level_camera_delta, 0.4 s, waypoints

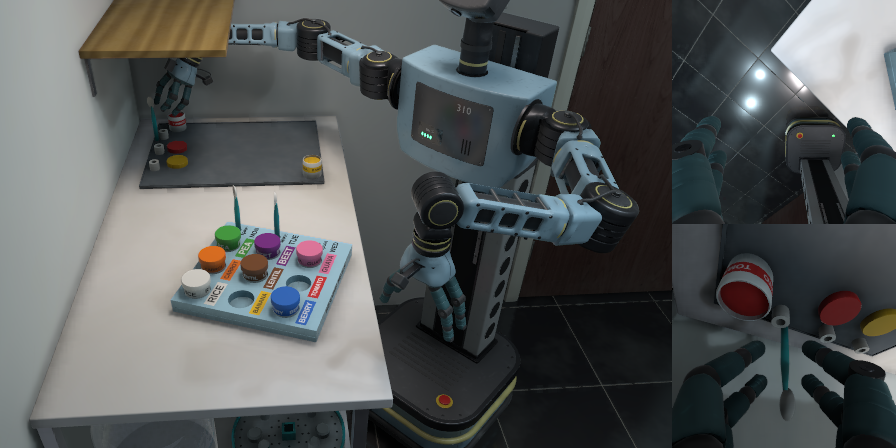R -456 751 1608, -48 82 -32, 56 0 -83, 33, tips 19 -25 131, 19 24 132, -19 25 131, -19 -25 132. L 163 727 776, 0 100 0, -74 0 67, 112, tips 19 66 131, 19 -66 131, -19 -66 131, -19 66 131. Base. Camera 1676, 1 58 81, 100 -2 0

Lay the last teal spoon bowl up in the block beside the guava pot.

R456514468501500500499i500500500m500501500r500500500 L500500500 B500500500
